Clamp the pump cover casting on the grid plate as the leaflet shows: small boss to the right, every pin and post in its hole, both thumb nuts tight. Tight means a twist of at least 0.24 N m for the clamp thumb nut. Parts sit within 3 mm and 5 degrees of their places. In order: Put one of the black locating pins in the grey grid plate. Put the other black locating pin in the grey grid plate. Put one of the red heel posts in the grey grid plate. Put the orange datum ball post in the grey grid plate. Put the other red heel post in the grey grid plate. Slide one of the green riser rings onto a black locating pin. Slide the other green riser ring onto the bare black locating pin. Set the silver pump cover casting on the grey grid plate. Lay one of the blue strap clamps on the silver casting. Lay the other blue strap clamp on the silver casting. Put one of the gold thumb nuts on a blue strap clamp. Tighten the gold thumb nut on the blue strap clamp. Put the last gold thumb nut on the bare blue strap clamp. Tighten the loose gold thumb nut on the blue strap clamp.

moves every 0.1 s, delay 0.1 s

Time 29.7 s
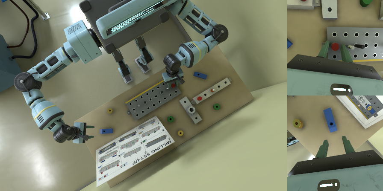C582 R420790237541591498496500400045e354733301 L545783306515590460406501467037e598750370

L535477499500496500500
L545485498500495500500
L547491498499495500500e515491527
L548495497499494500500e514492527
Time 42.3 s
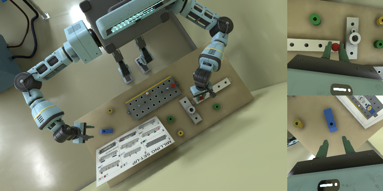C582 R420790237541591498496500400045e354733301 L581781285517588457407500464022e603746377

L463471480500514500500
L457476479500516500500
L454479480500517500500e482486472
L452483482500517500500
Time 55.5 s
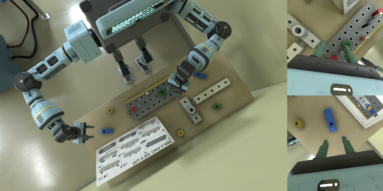C582 R420790237541591498496500400045e354733301 L545774291483589458407500537058e601746373

L546500489499481500500
L547502489499481500500e507496512
L547503489500481499500
L546504490500481499500
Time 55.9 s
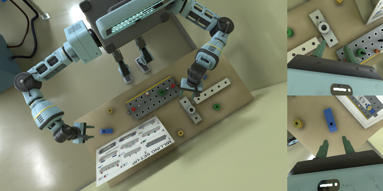C582 R420790237541591498496500400045e354733301 L565775287495589454401500510058e604744378

L546506490499482500500
L547507490499482500500
L546508490499481500500
L545510490500481500500
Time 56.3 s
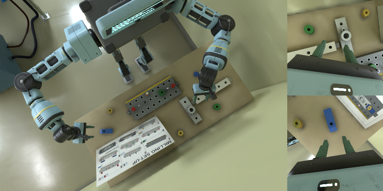C582 R420790237541591498496500400045e354733301 L588778282509588454402499479058e604745379

L546513490500481499500
L545516491499482499500
L537518493499485500500
L527519495500489500500
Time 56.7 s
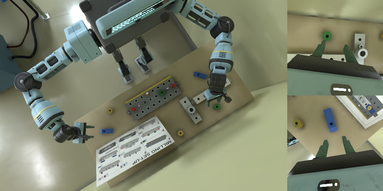C582 R420790237541591498496500400045e354733301 L607784279521588458411499454058e603747377

L515515497500494499500
L506509498
L501504499
hold
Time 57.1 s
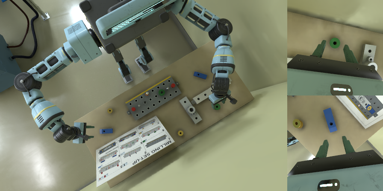C582 R420790237541591498496500400045e354733301 L611789278524588459414500449058e602748376

hold
hold
hold
L501508498
L502515496
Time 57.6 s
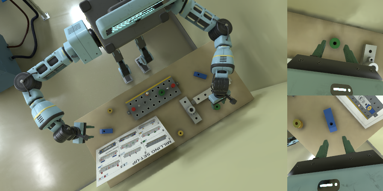C582 R420790237541591498496500400045e354733301 L611789277524588459414500449058e602749376

L501516495
L501512496
L501509497
L502507498
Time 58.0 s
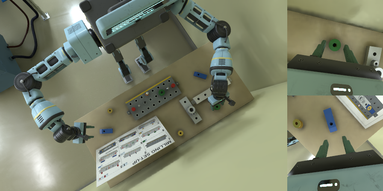C582 R420790237541591498496500400045e354733301 L611796276524588459414500450058e600751375

hold
hold
hold
L500500500500499500460
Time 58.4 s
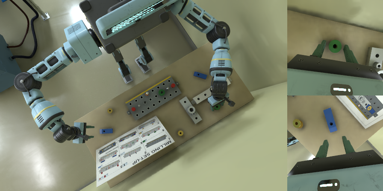C582 R420790237541591498496500400045e354733301 L612797275524588459414500450058e600752375

L500500500500499500460
L500500500500500500460
L500500500500501500490
L500500500500500500490
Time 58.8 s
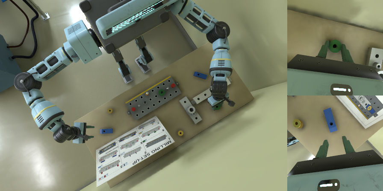C582 R420790237541591498496500400045e354733301 L612797275524588459414500449039e600752375

L500500500500500500490
hold
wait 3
L500492500
L498484500
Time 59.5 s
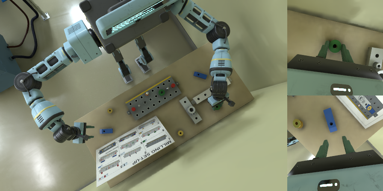C582 R420790237541591498496500400045e354733301 L612796275524588459414500449039e600751375

L487476501500502500500
L474474502500505500500
L461476502500508500500e502489499
L451482502500509500500
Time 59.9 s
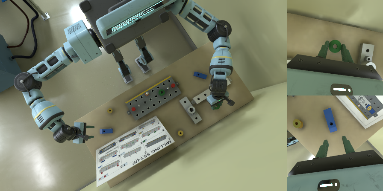C582 R420790237541591498496500400045e354733301 L601786276521588457411500455039e601747375

L446487502500510500500
L445490502500511501500
L446492502500511501500
L445493503500511500500
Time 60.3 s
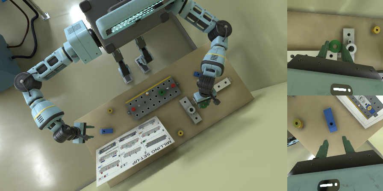C582 R420790237541591498496500400045e354733301 L578781276514588454405500470039e600747371

L445494503501510500500
L444495502501510500500
L444496502500511500500
L445497503500511500500
